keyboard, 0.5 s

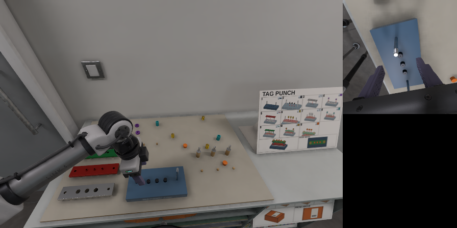R -102 467 257, 16 99 1, -9 0 100, 63. Base. Head -5 39. Camera 1461, 0 63 78, 100 0 0

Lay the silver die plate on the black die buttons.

> a87 r5 s10 j4
